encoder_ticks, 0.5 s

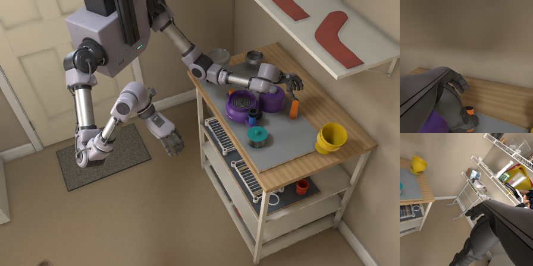R joints 33 37 127 -138 115 -156, 449 -260 365, 0 0 -100, 100 0 0, 96, tips 15 -12 123, 26 105 124, 5 106 125, -16 106 122, -40 102 103. L joints 38 3 60 -37 -71 105, 689 407 177, 53 2 -85, 3 -100 0, 59, tips 14 -9 125, 24 -83 126, 5 -84 125, -14 -84 122, -36 -84 110. Torso joints 613. Base. Camera 1089 -955 1464, -38 54 -75, 84 54 -4
2424,2474,3498,480,3358,275,96,15,-12,123,26,105,124,5,106,125,-16,106,122,-40,102,103,2477,2083,2733,1624,1236,3245,59,14,-9,125,24,-83,126,5,-84,125,-14,-84,122,-36,-84,110,613,0,0,2048

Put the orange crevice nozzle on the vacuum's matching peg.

2424,2474,3497,480,3358,275,96,15,-12,123,26,105,124,5,106,125,-16,106,122,-40,102,103,2471,2083,2699,1614,1268,3272,51,15,-13,125,24,-78,126,5,-79,125,-14,-79,122,-35,-80,110,613,0,0,2048
